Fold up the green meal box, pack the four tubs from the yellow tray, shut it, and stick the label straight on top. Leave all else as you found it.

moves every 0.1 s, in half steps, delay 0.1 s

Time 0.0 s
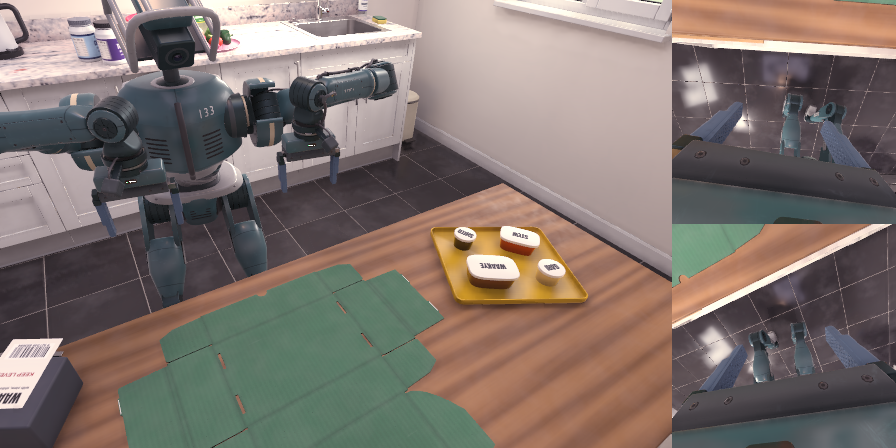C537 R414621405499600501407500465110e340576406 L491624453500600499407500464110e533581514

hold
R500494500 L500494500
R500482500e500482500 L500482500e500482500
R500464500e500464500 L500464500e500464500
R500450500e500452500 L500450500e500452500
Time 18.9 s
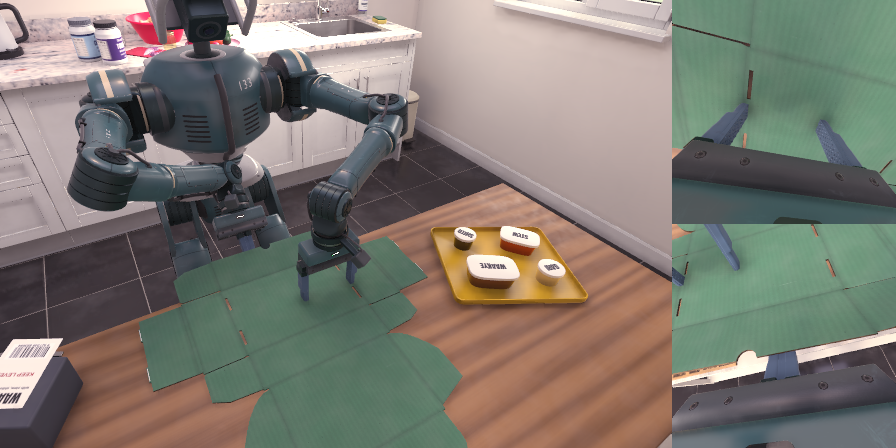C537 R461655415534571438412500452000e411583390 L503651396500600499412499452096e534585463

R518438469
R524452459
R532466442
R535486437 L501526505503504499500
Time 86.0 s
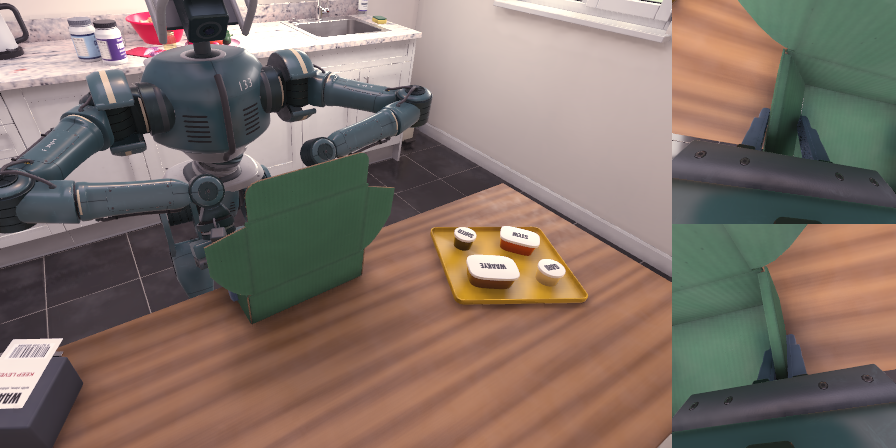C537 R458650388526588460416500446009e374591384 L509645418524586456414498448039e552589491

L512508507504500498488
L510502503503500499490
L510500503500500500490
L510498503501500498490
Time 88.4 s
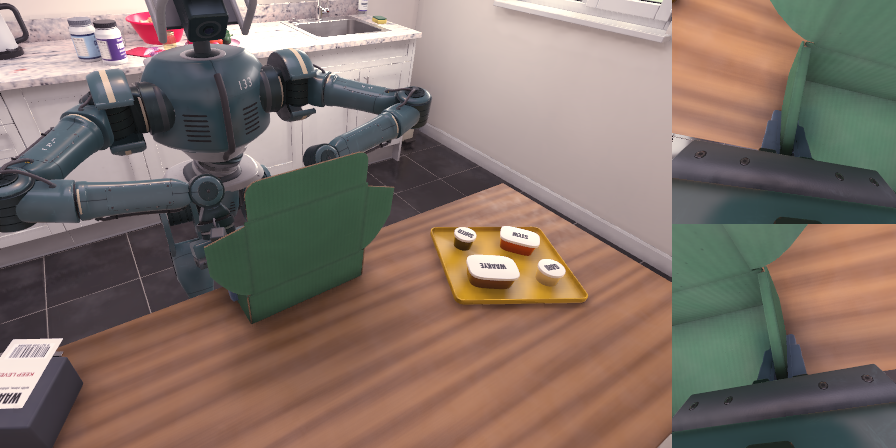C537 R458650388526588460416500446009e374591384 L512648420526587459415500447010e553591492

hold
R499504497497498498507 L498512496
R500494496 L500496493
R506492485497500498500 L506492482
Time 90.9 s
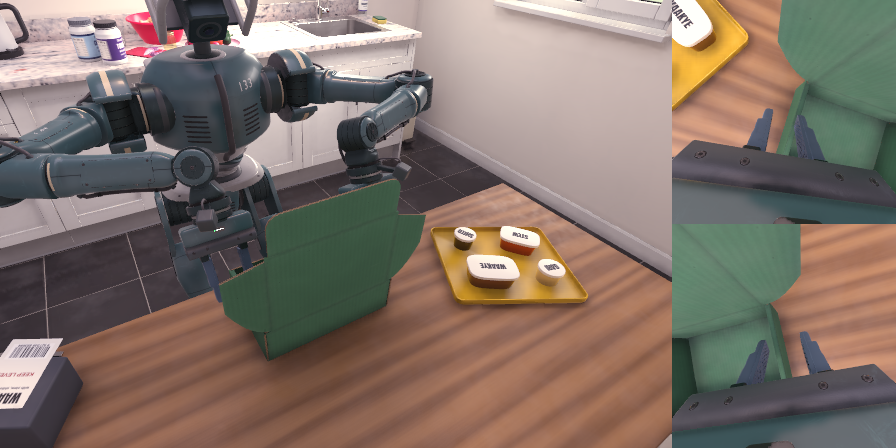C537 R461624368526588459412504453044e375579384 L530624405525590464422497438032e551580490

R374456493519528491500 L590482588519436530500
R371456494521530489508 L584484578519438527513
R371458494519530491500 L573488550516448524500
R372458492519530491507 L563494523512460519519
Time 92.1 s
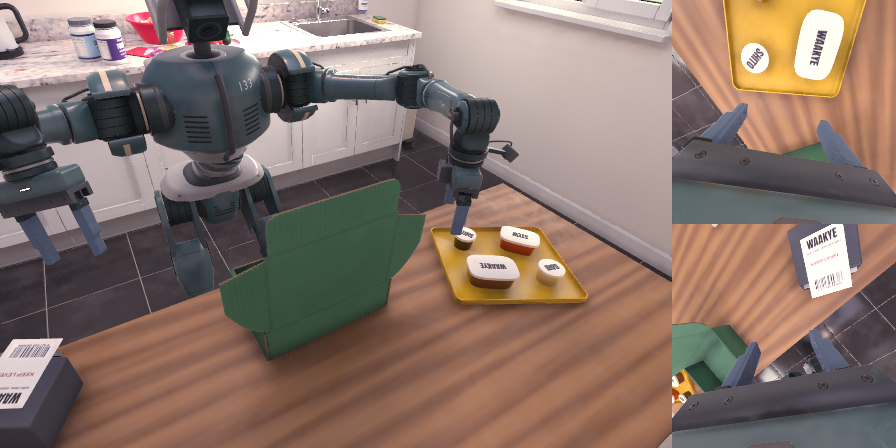C537 R406604365524594475403525500070e328581404 L568619419501600499492500400098e552578492

L510500494
hold
hold
hold
hold
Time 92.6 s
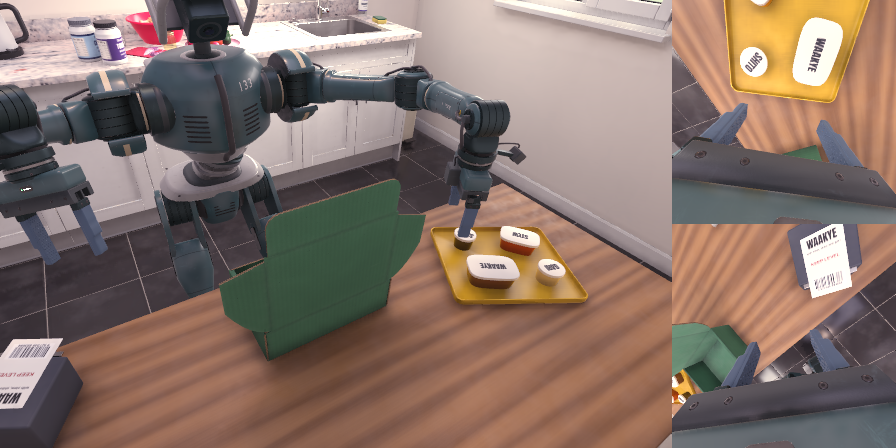C537 R406604365524594475403525500070e329581404 L570620418500600500494500400098e550577488

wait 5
E507498
E528493
E552487
E563483
E552486
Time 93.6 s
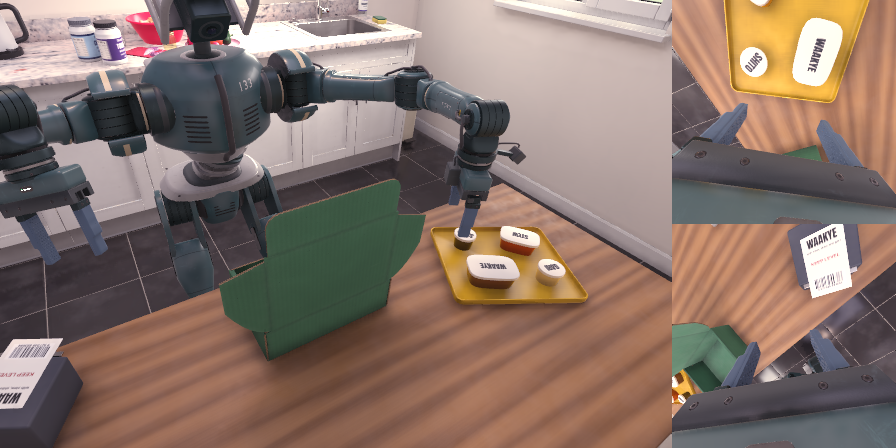C537 R406604365524594475403525500070e329581404 L570620418500600500494500400098e551577489

hold
hold
hold
hold
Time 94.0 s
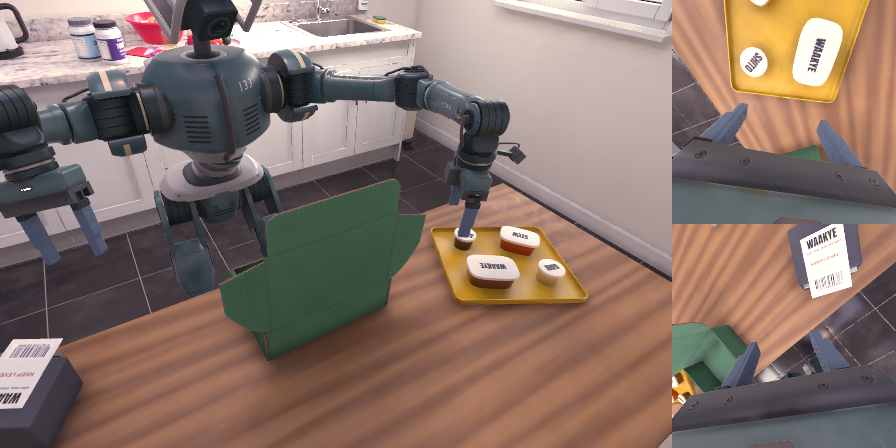C537 R406604365524594475403525500070e329581404 L570620418500600500494500400098e551577489

hold
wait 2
B505503500
R500498500 B518509500
R501500499 B532516500
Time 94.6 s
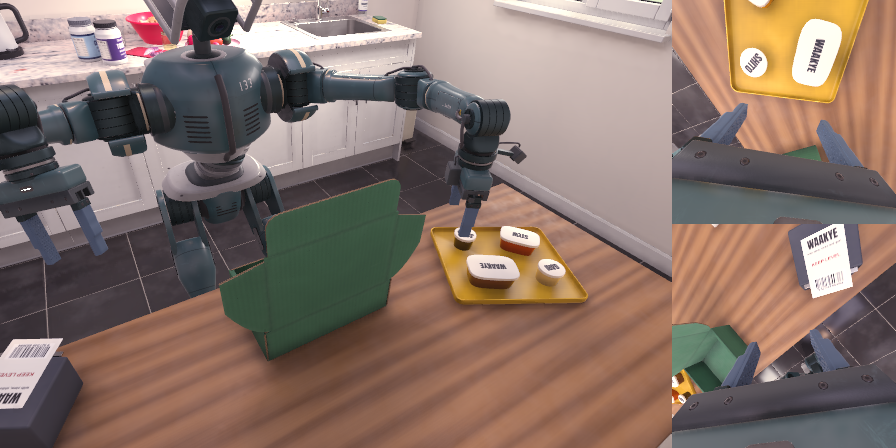C537 R407604365524594475403525500070e329581404 L571619417500600500494500400098e551578488

B541521499
B541521499
B532517499
B517509500
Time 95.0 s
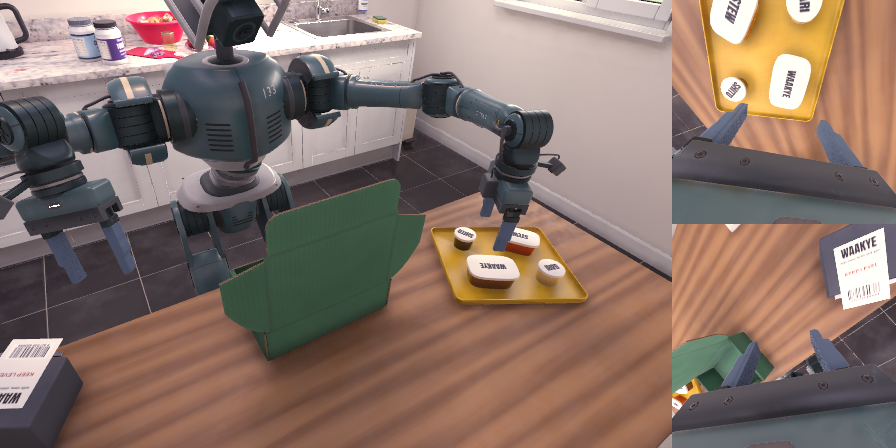C537 R423604355524594475403525500070e343581395 L586620407500600500494500400098e565578479

hold
hold
hold
hold
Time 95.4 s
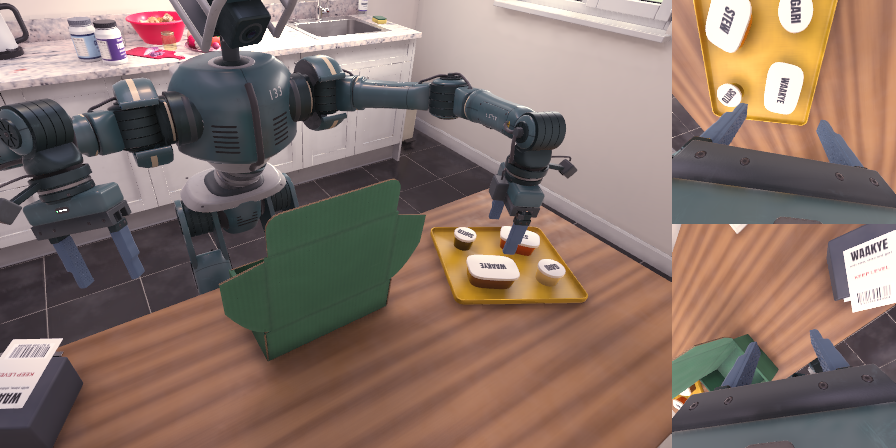C537 R424604354524594475403525500070e347581393 L588619406500600500494500400098e569577476

hold
hold
L504518501
L508542503500502500500
L513572504
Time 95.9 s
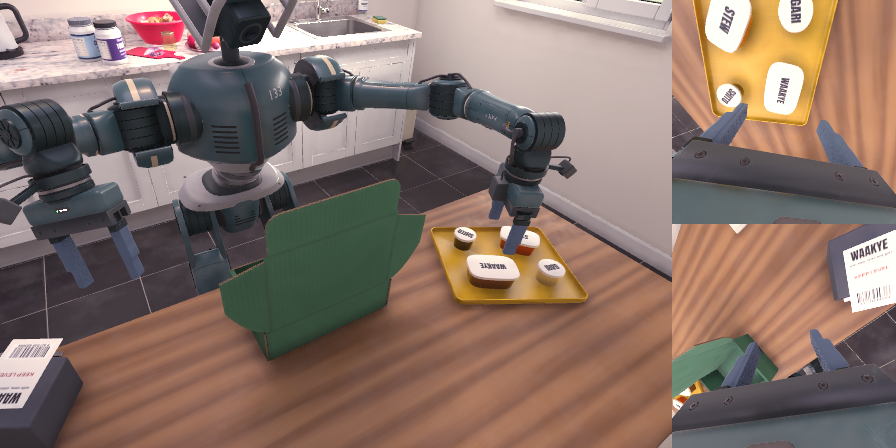C537 R425604354524594475403525500070e347581393 L588620406500600500494500400098e569578477

L513590504500502500500
L511594506500502500500
L507582504
L503558503
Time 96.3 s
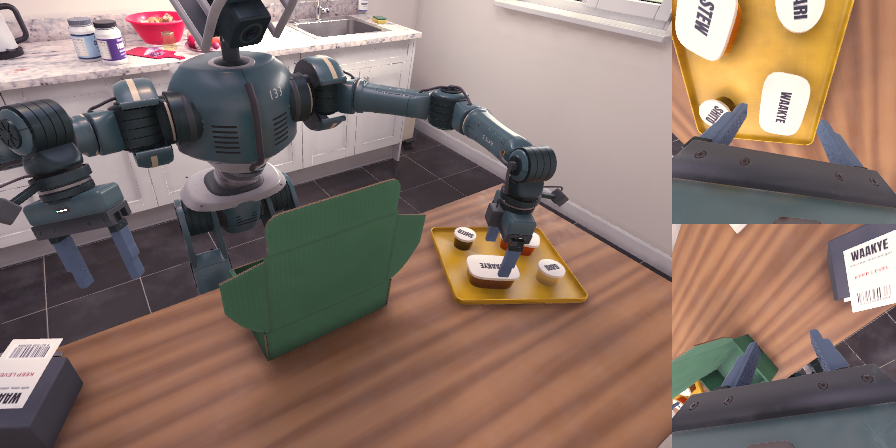C537 R425604353524594475403525500070e347581393 L591637407500600501493501400098e570585478

L500536500499500501497
L500516500
hold
hold
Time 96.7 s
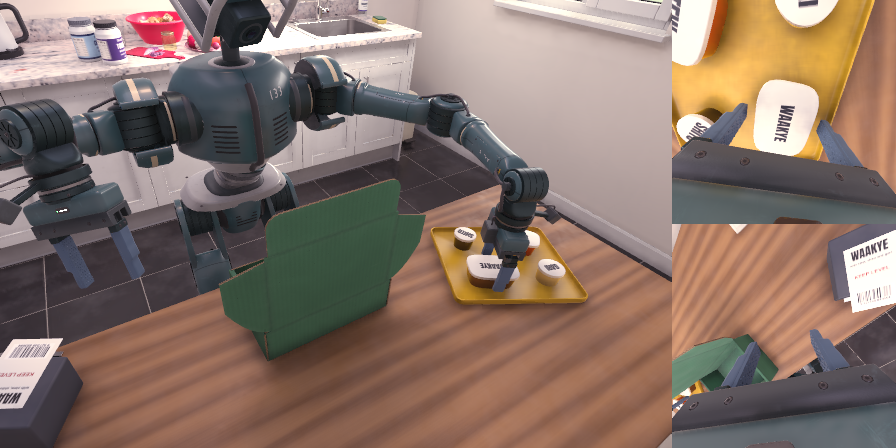C537 R425604353524594475403525500070e347581393 L591646407499600500492500400098e571589479

hold
hold
L500500500500500500497
hold
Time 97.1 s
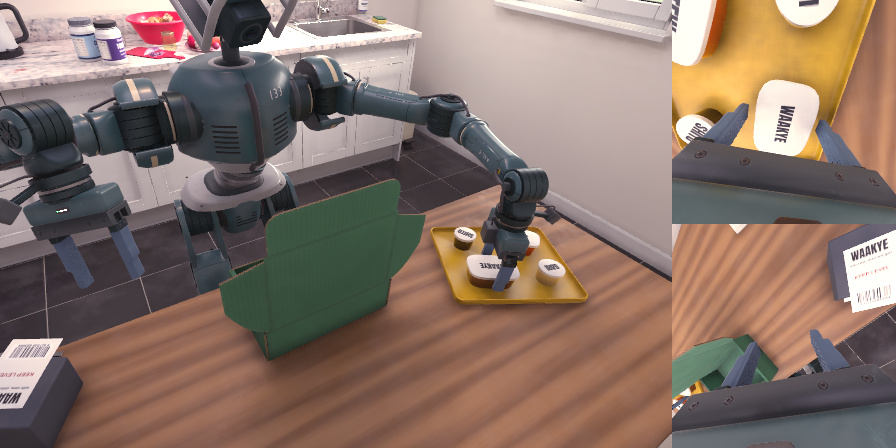C537 R425604353524594475403525500070e347581393 L591646407499600500492500400095e571589479

L500500500500500500497
hold
L500500500500500500497
hold
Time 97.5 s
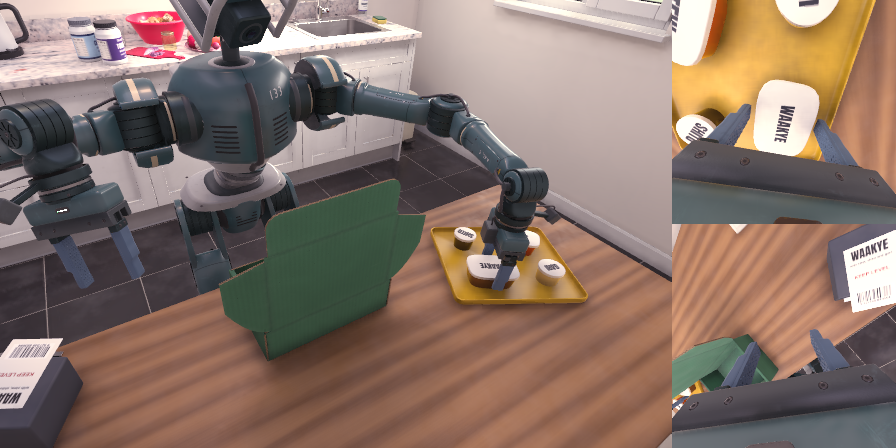C537 R425604353524594475403525500070e347581393 L591646407499600500492500400089e571589479

L500500500500500500497
hold
L500500500500500500497
hold
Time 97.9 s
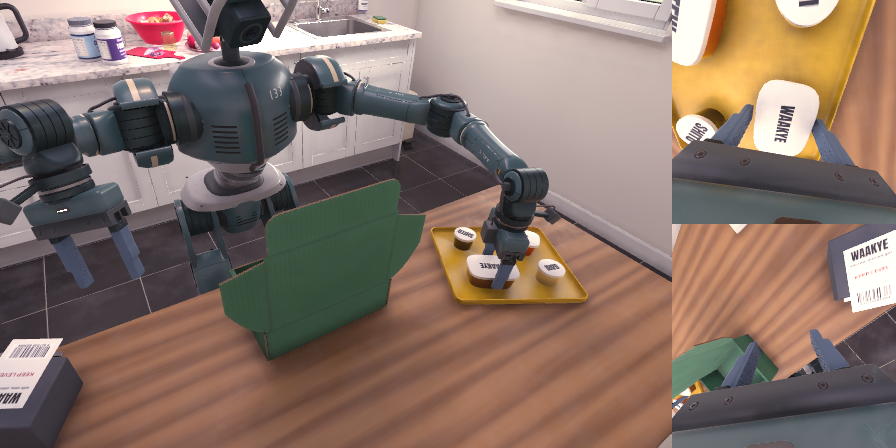C537 R425604353524594475403525500070e347581393 L591646407499600500492500400083e571589479

L500500500500500500497
hold
L500500500500500500497
hold
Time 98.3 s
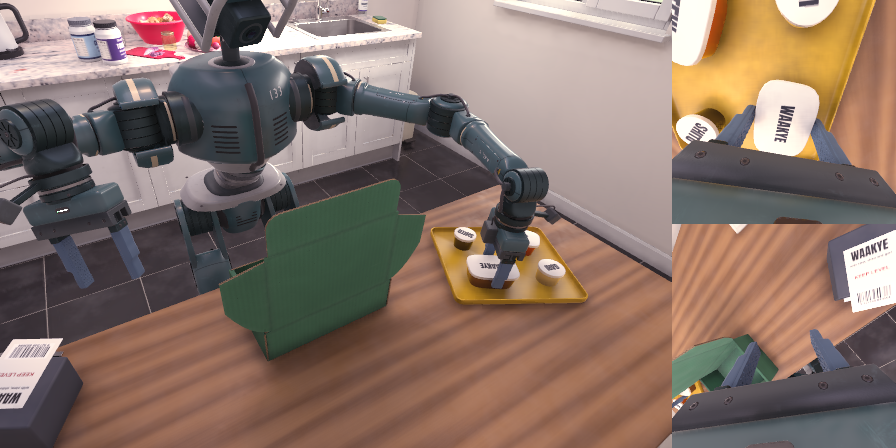C537 R425604353524594475403525500070e347581393 L591646407499600500492500400077e571589479

L500500500500500500497
hold
L500498500500500500497
L500484500
L497466500
L486442503499496499500
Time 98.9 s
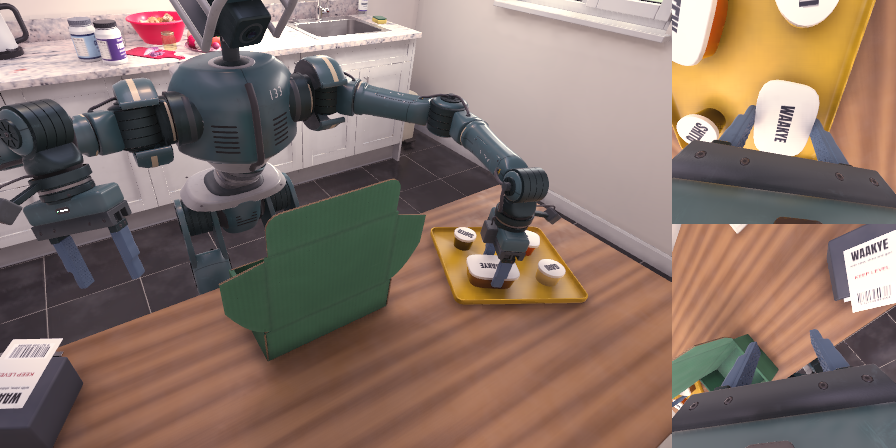C537 R425604353524594475403525500070e347581393 L591646407499600500492500400072e571589479

L467426509501490499500
L432428519501478499500
L395442527500466500500
L368456536500458500500
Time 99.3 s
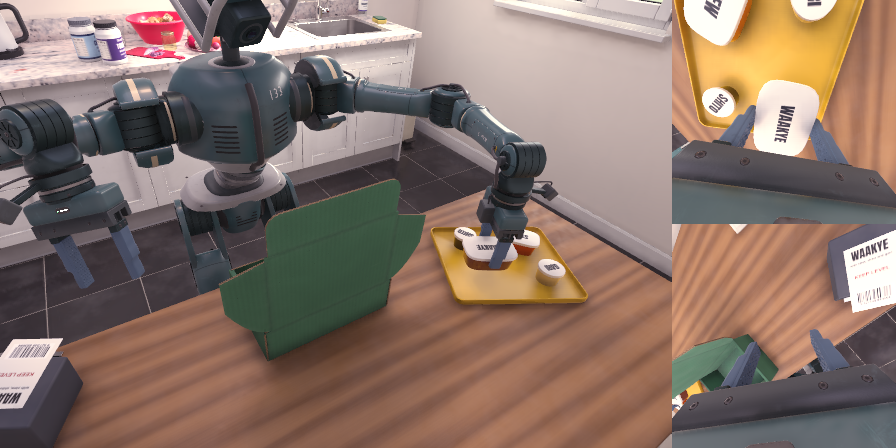C537 R425604353524594475403525500070e347581393 L584632409500600500500500400072e572584482

L354462542500454500500
L348466542500452500500e500476508
L348468536501454501500
L353476512501462501500
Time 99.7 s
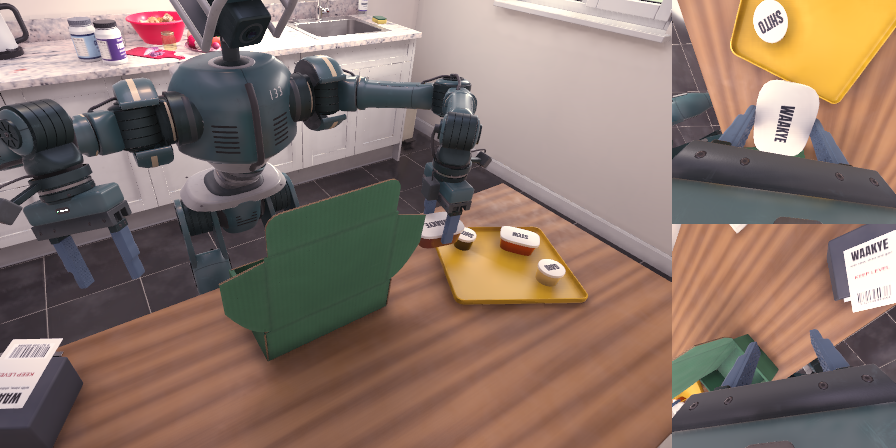C537 R425604353524594475403525500070e347581393 L555624416501600499531499405072e573580488

L356484484501472501500
L359496450501484501500
L367506429500494500500
L384518426500498500500
